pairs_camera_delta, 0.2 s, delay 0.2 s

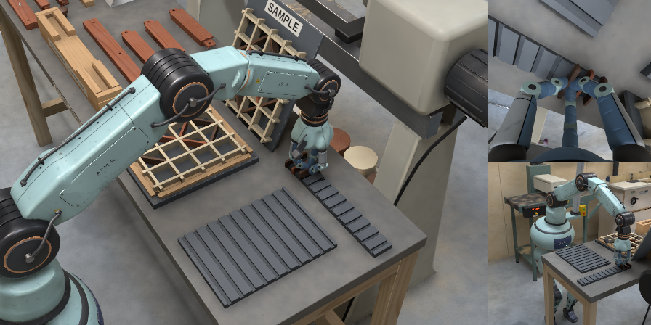R 155 9 1474, 1 71 71, -54 -59 60, 1, tips 0 -11 146, 5 5 145, -5 5 144. Base. Camera 1092, -1 -70 -71

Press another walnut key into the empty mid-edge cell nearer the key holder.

position x=-16 y=-22 z=-26 rotation rx=+0.0 ry=-2.1 rz=-2.2 grip=+27 thumb thumb_x=+0 thumb_y=+26 thumb_z=-17 index index_x=-26 index_y=-18 index_z=-25 middle middle_x=+27 middle_y=-18 middle_z=-25 | base forward=+0 left=+0 turn_left=+0.0
